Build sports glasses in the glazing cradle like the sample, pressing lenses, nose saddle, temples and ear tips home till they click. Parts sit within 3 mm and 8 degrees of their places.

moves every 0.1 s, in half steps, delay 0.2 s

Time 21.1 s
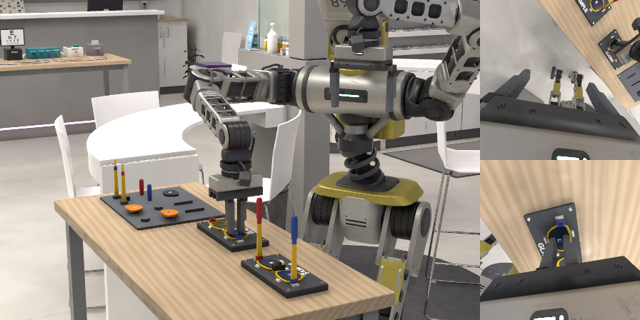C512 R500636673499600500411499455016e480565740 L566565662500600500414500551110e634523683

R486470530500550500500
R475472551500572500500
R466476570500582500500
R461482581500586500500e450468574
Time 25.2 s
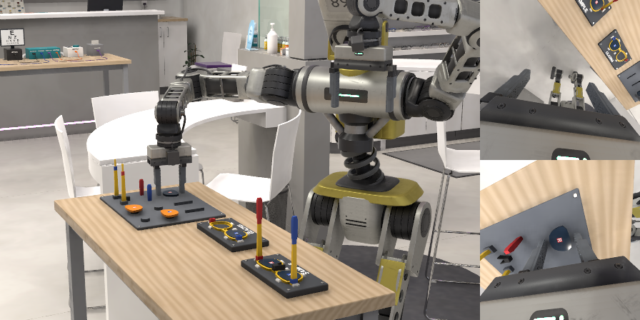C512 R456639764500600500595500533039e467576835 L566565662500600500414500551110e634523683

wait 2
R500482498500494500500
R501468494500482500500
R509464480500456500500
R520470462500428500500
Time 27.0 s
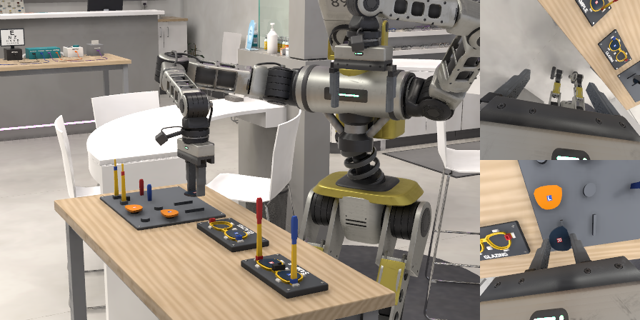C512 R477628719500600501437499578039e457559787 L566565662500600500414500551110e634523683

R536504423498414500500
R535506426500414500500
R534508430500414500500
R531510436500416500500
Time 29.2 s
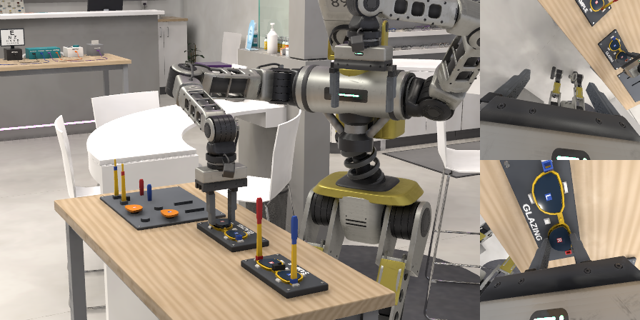C512 R492636690500600500410500456039e467564756 L566565662500600500414500551110e634523683

R500502500
hold
hold
R500502500500500500507
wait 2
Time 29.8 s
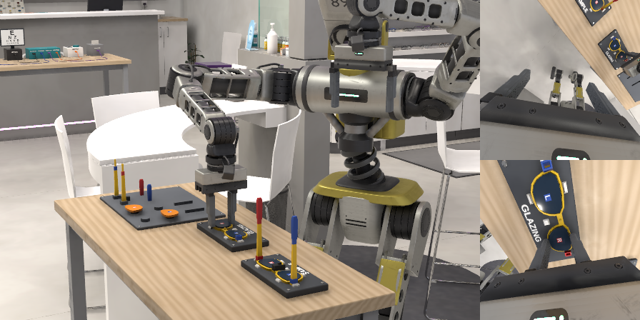C512 R492637690500600500410500456046e467564756 L566565662500600500414500551110e634523683

hold
R500500500
R500494500
R500492500
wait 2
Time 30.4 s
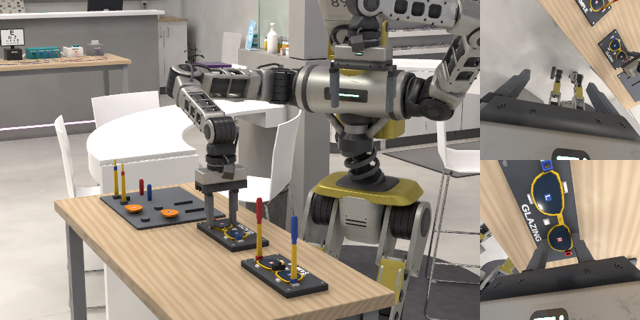C512 R492636690500600500410500456046e467564756 L566565662500600500414500551110e634523683

hold
R500500498500500500468
R501500496
R501502496
R500506498
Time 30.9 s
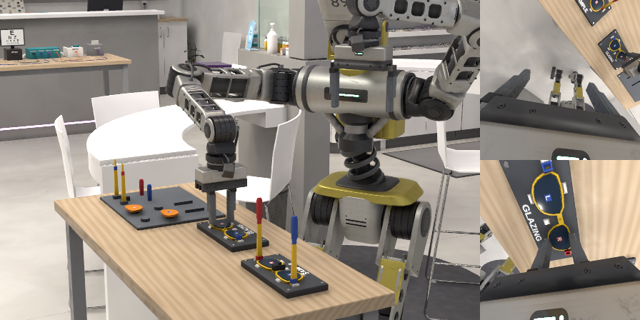C512 R492636690500600500410500456014e467564755 L566565662500600500414500551110e634523683

R500514500
R500522502
R500532502
R500540502
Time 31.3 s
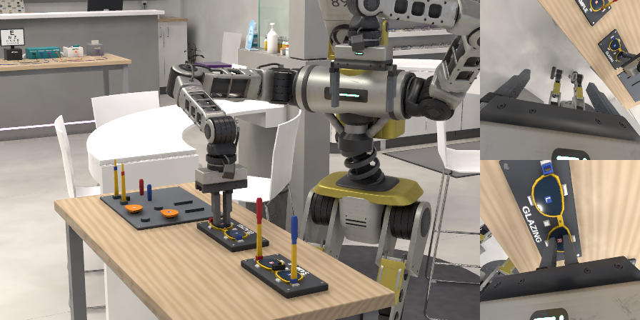C512 R492636689500600499410499456014e467564755 L566565662500600500414500551110e634523683

R500542502
R500538502
R500528502
R500516502
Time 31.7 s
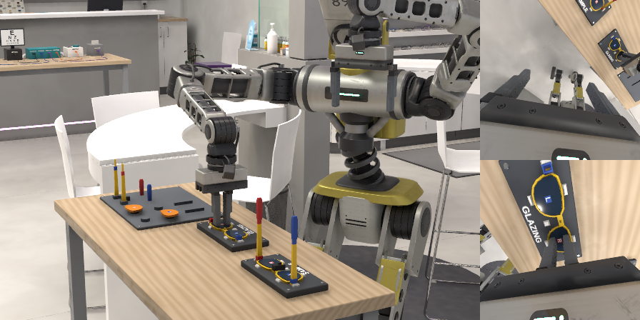C512 R492637689500600500410500456014e467564755 L566565662500600500414500551110e634523683

R500506502
R500498500
R500496500
hold
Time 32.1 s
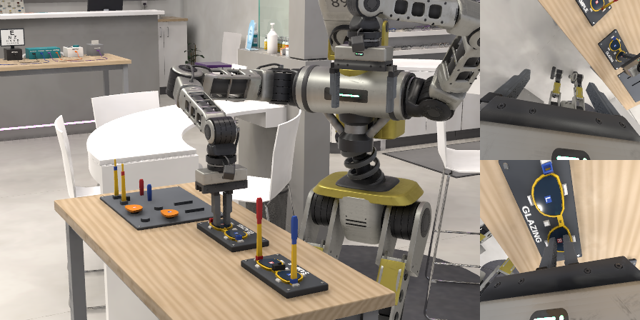C512 R492636689500600500410500456014e467564755 L566565662500600500414500551110e634523683

hold
hold
R495482505500508502505
R486462513500522502500
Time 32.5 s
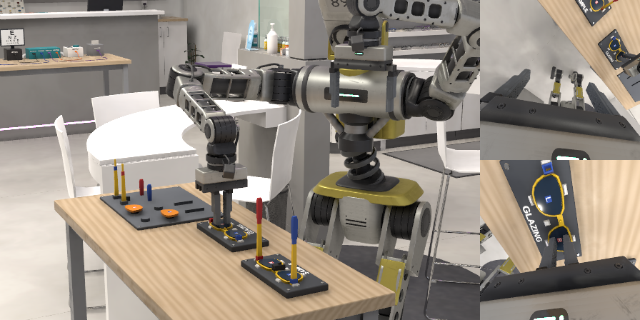C512 R492636689500600500410500456014e467564755 L566565662500600500414500551110e634523683

R464450536497544503500
R441450563496562507500
R424460578496568507500
R419472583497568505500e470482595
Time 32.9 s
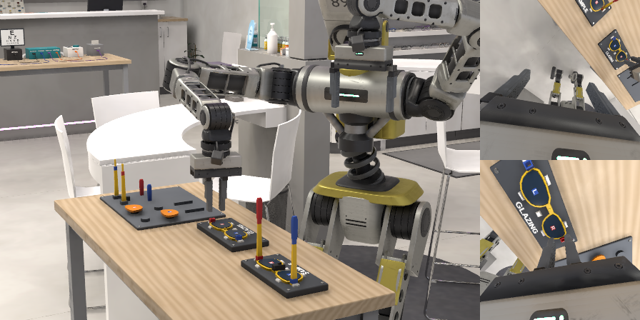C512 R482625699496600498401495490019e463559765 L566565662500600500414500551110e634523683

R419484585497566505500
R418488586494562507500
R418494588494562507500
R416498586493562504500
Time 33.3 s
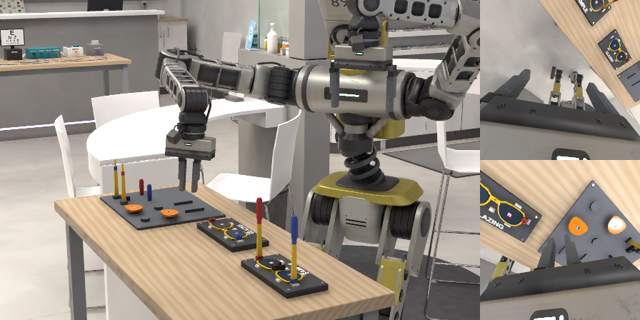C512 R465622718490599497408492538019e457557787 L566565662500600500414500551110e634523683

R417504584493562504500
R418510586492562506500
R418514586490564506500
R421520583488564505500
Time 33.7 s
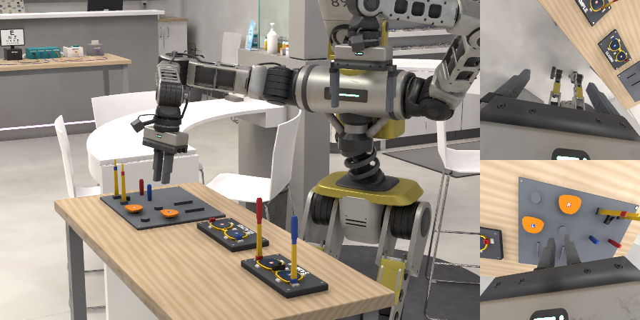C512 R447623736485599496435493576019e457563808 L566565662500600500414500551110e634523683

R433526568490558506500
R448528551493550504500
R467528533493538502500
R481526520493528502500
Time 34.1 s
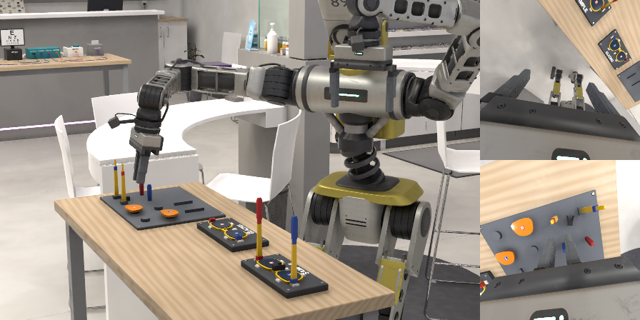C512 R434628750481598496472498596019e460569821 L566565662500600500414500551110e634523683

R489522510495516503500
R496516501500506502500
R500510500500502500500
R500504500
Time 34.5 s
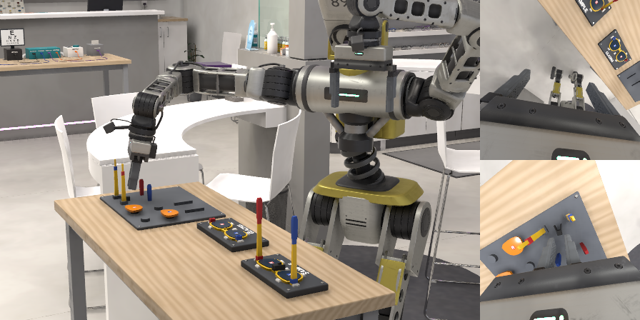C512 R432632751479598496482501598019e461570823 L566565662500600500414500551110e634523683

R500502500
hold
hold
hold
R498514500502496500500
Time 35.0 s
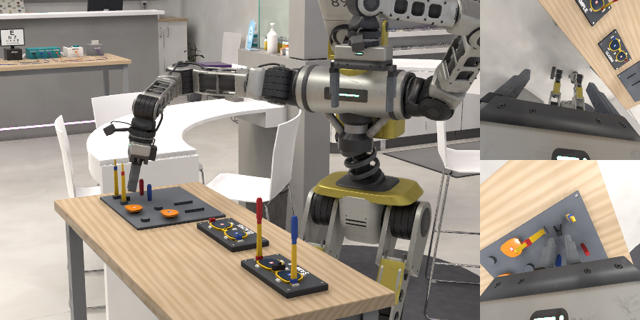C512 R432633751480598496482501598019e461570823 L566565662500600500414500551110e634523683

R497528497502494500500
R497528497
R498518500
R498508500
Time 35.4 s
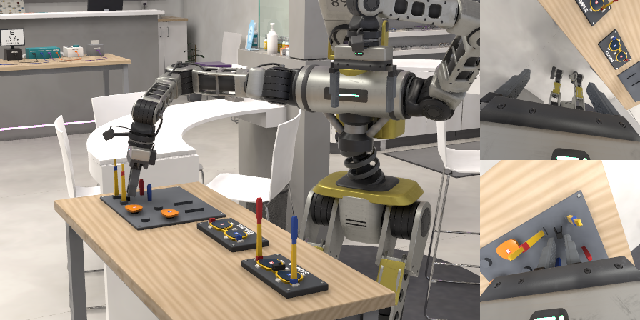C512 R431637751479598496479500598019e460570822 L566565662500600500414500551110e634523683

R498504500
hold
hold
hold
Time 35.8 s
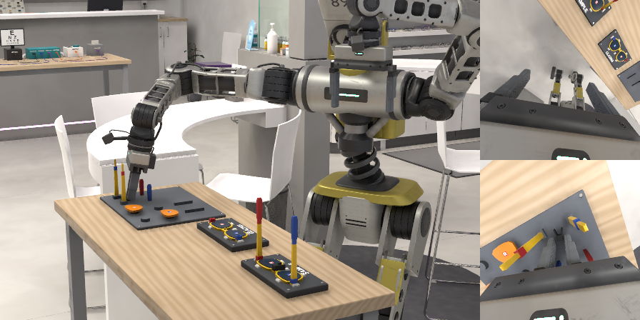C512 R431638751479598496479500598019e460570822 L566565662500600500414500551110e634523683

R500500500500500500481
hold
hold
hold
hold
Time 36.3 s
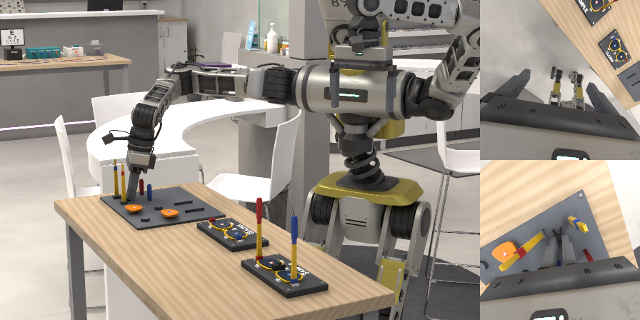C512 R431638751479598496479500598010e460570822 L566565662500600500414500551110e634523683

hold
R500478500
R500450500
R500412500
R500386498502496499500
R508384494507478498500e499476489
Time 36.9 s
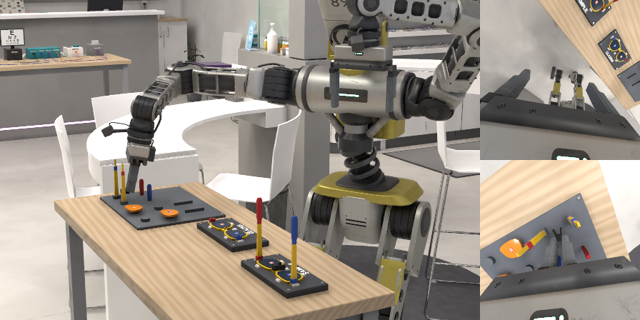C512 R431628751479598496479500598010e460570823 L566565662500600500414500551110e634523683

R514400485511458497500e494470476
R526428470514436495500e491464463
R540452455517422492500e489468454
R550468442517416492500e489464439
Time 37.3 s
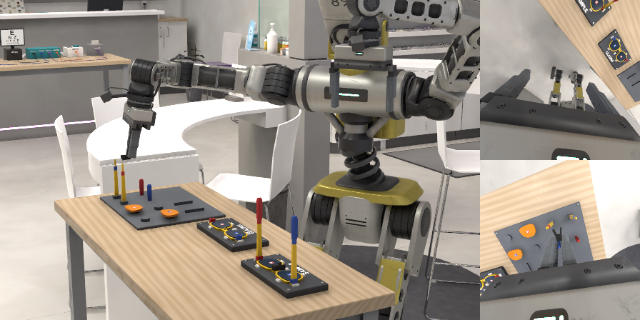C512 R434607748483598497452495588010e459564819 L566565662500600500414500551110e634523683

R556478434515414491500
R557484430513414491500
R559490428511414490500
R562494427509414490500
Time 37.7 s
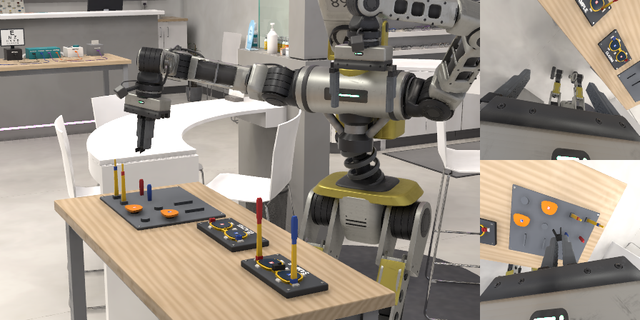C512 R447601732491600500406492534010e457557805 L566565662500600500414500551110e634523683

R564498426507414489500
R564504426507414487500e508482421
R562508425505414487500e512486419
R562512425503414488500e516492421
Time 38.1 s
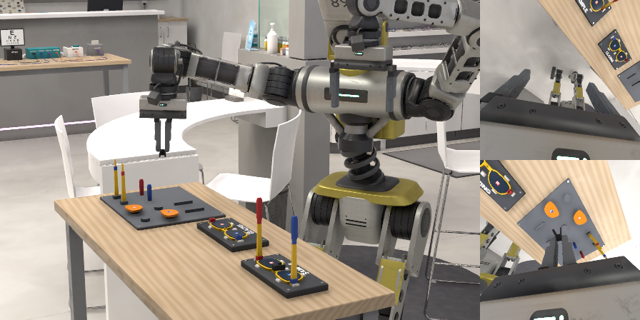C512 R459601718498600503402499478010e458552788 L566565662500600500414500551110e634523683

R562516425501414488500
R564520426500414485500
R562528427498414485500
R559534428496414484500
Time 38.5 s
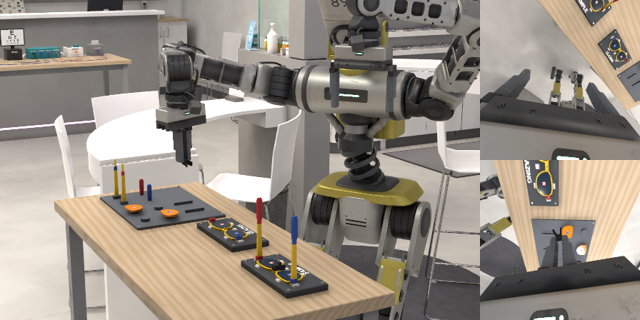C512 R474605700506600506442509419010e462553770 L566565662500600500414500551110e634523683

R559542430494414484500
R556554436492416483500
R550562442492418483500
R538566456491428485500
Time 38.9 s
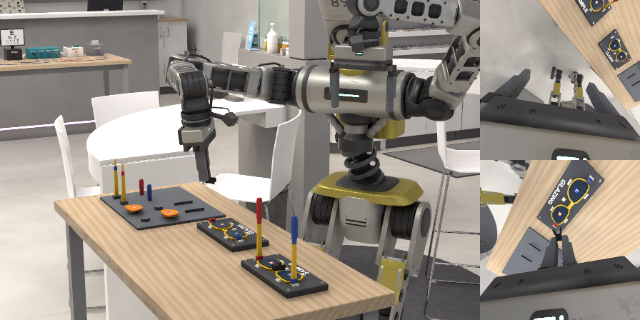C512 R485613687513599508494509401010e469559754 L566565662500600500414500551110e634523683

R527564468493442488500
R515556483494458492500
R508546492495472495500
R503532497497484497500
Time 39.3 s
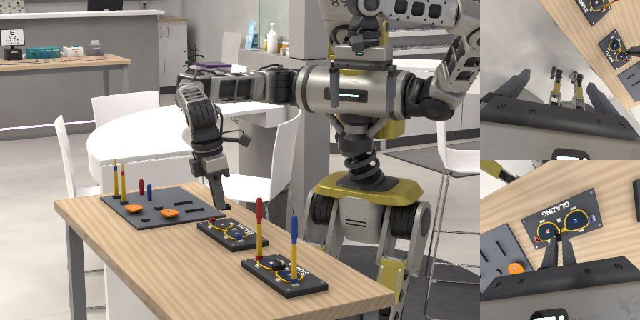C512 R492627680518598510538503407010e474568746 L566565662500600500414500551110e634523683

R500520498499492498500
R500510500
R500504502
R500502502
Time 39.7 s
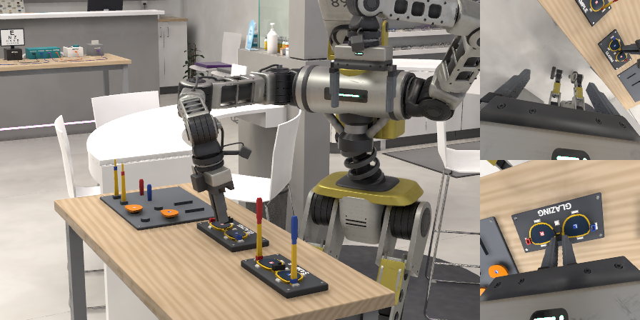C512 R492632679519598510545500411010e474571745 L566565662500600500414500551110e634523683

hold
hold
hold
R500508500
R500514500498500501500
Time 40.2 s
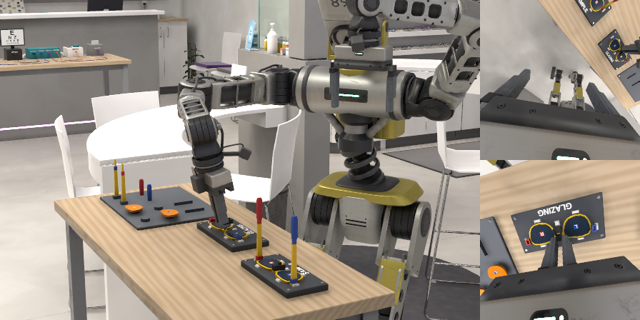C512 R492632680519598510545500411010e474571746 L566565662500600500414500551110e634523683

R500516500
R500514500500500500500
R500516500
R500518500
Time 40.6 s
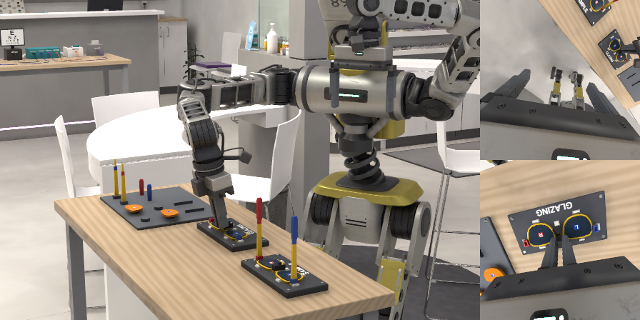C512 R492635680519598509545500411010e474573746 L566565662500600500414500551110e634523683

R502526500
R502534500
hold
hold
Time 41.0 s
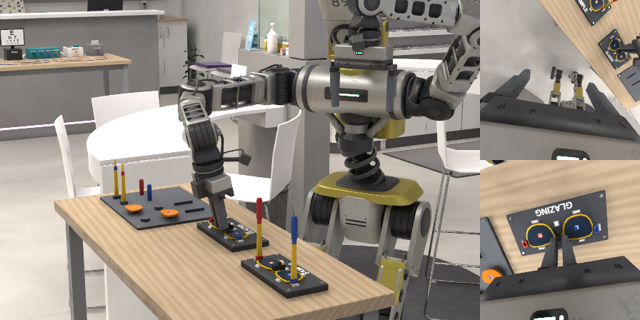C512 R492635680519598509545500411010e474573745 L566565662500600500414500551110e634523683

R502522500e500500500
R500512500
R500506500
R500502500
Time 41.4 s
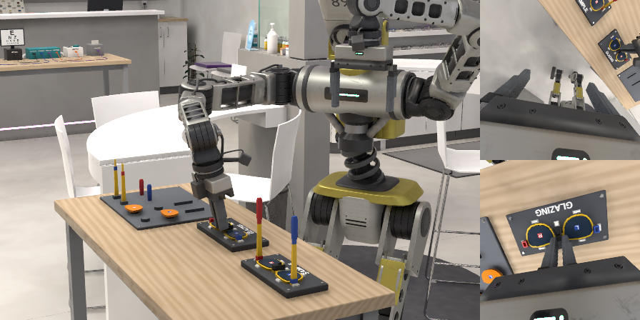C512 R492635680519598509545500411010e474572745 L566565662500600500414500551110e634523683

hold
R500500500
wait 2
R500500500500500500511
hold
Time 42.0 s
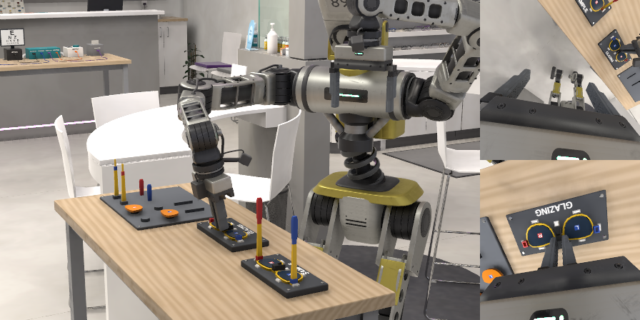C512 R492635680519598509545500411010e474572745 L566565662500600500414500551110e634523683

R500502500
hold
hold
hold
R497478497500500500505
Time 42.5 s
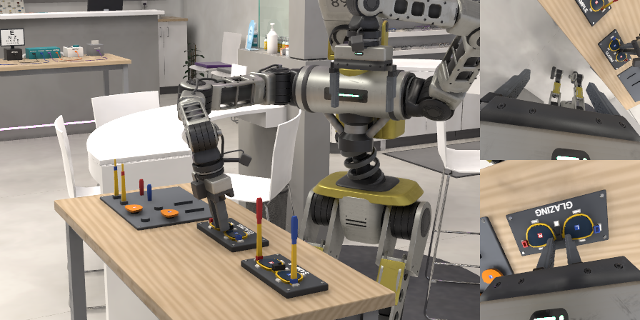C512 R492636680519598509545500411021e474572745 L566565662500600500414500551110e634523683

R490452499500504500500
R472428522503522505500
R451418547506540510500
R433428570506550510500
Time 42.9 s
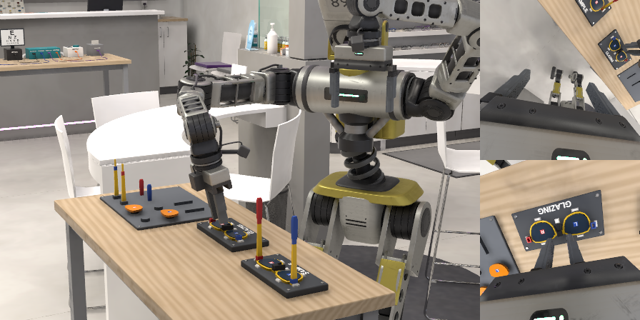C512 R489627681518598509539501408026e472568748 L566565662500600500414500551110e634523683

R423448584504552509500
R417466592504550509500
R414472594504548509500
R414478596504548507500e470486600
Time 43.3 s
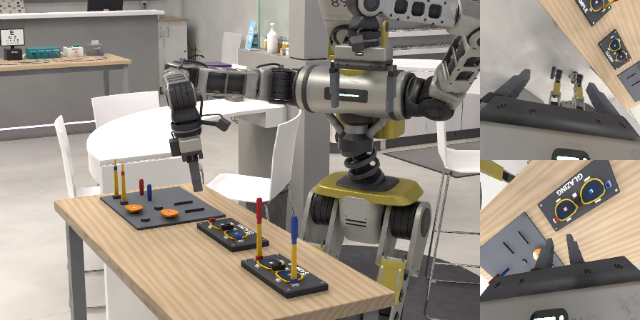C512 R473614698513599506502506400026e462561767 L566565662500600500414500551110e634523683

R414480596504546507500
R414484596504546507500
R414488596502546509500
R414490596502548509500
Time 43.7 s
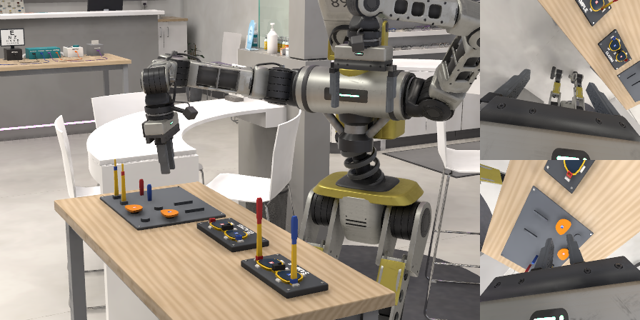C512 R453610721509600504463507407026e457560788 L566565662500600500414500551110e634523683

R412492595502548509500
R412494595500550506500
R415496592500550506500
R428500581500546506500
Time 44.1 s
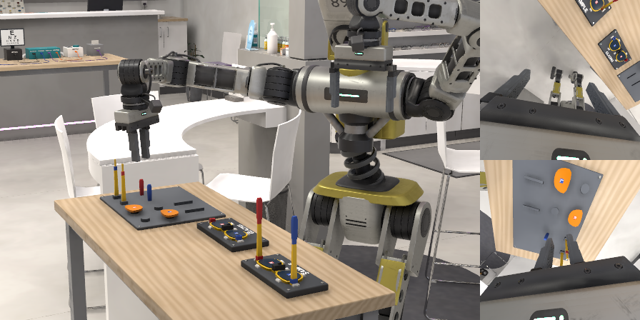C512 R436608739505600502435505424026e456563806 L566565662500600500414500551110e634523683

R442502566500540506500
R457504547499534506500
R472506530499528504500
R486510515500518502500
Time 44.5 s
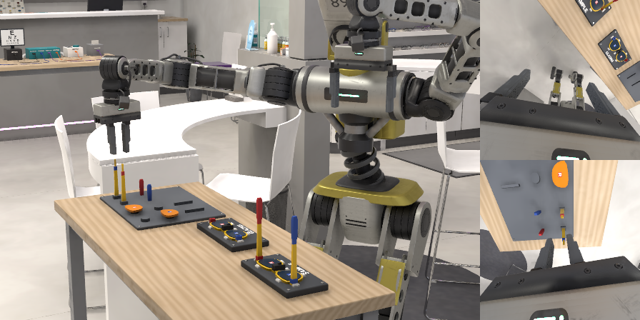C512 R422609755501600500414501450026e458566815 L566565662500600500414500551110e634523683

R495510505500508502500
R498508500
hold
R500502500
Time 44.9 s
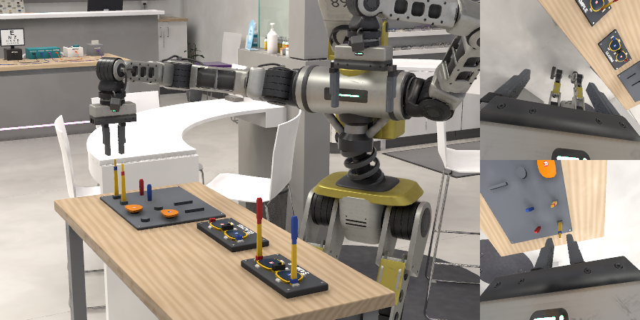C512 R421610756500600500411500455026e458566817 L566565662500600500414500551110e634523683

hold
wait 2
R502518499502502500500
R502536499
R500552500
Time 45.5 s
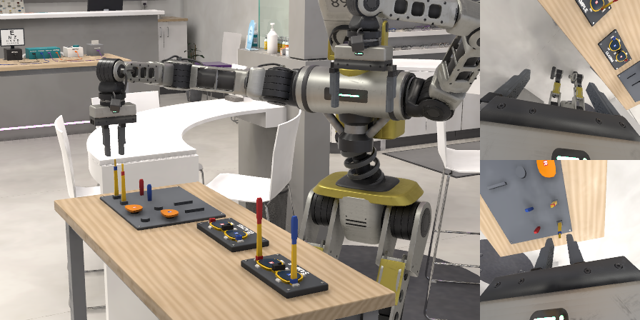C512 R421612756500600500411500455026e458567817 L566565662500600500414500551110e634523683

R500556500
R502550500
R500538500e502498500
R500524502
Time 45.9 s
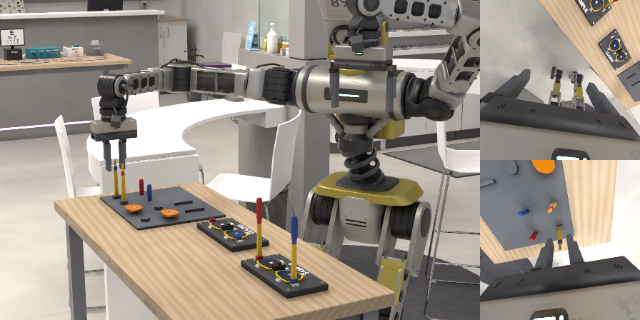C512 R421624756500600501410500456026e458569817 L566565662500600500414500551110e634523683

R500514500
R500510500
hold
hold
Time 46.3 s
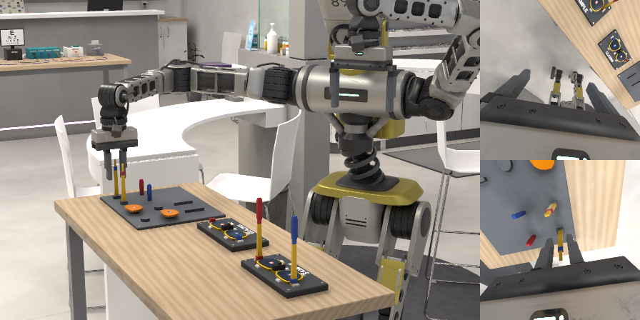C512 R421627756500600501410500456026e458568817 L566565662500600500414500551110e634523683

R500500500
hold
hold
R500500500500500500474
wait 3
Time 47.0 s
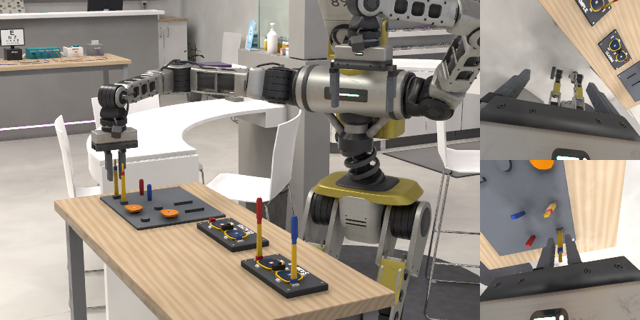C512 R421627756500600500410500456008e458568817 L566565662500600500414500551110e634523683

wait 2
R500478500
R502452499
R514420485
R529404468
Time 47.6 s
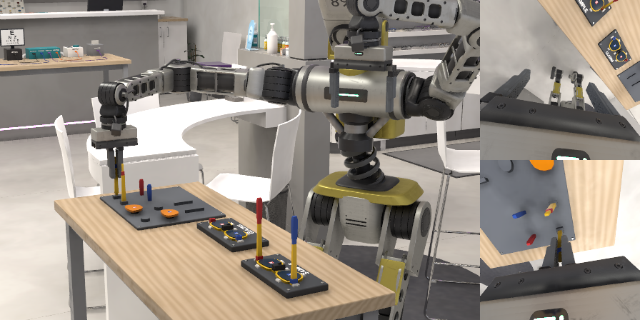C512 R421622755500600500410500456008e459568817 L566565662500600500414500551110e634523683

R552416441
R570440419
R581460407e492470436
R584472404e495464429
